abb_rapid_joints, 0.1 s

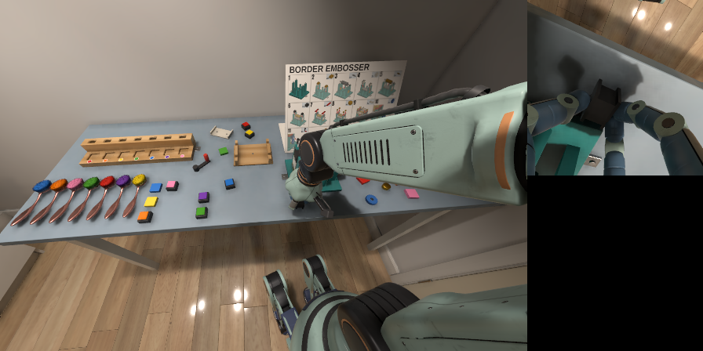R joints 0 -18 138 2 38 -71, 294 3 27, 14 2 -99, 35 94 6, 16, tips 0 -34 147, 7 3 146, -6 3 147. Torso joints 72. Base. Camera 77 185 507, 57 -20 -80, -34 -94 0
MoveAbsJ [0.4,-17.6,138.3,1.9,38.2,-71.1], vmax, fine, tool0;
g_MoveTo 16.2;
Set_thumb [0.0,-34.3,146.6];
Set_index [6.8,2.6,146.5];
Set_middle [-6.3,2.8,146.8];
Set_torso [71.6];
Set_base [0.0,0.0,0.0];

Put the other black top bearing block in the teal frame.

MoveAbsJ [0.4,-17.6,138.2,1.9,38.2,-71.1], vmax, fine, tool0;
g_MoveTo 0.6;
Set_thumb [0.0,-28.5,144.7];
Set_index [-2.2,-1.4,141.5];
Set_middle [2.2,-1.2,141.8];
Set_base [0.1,0.2,0.0];
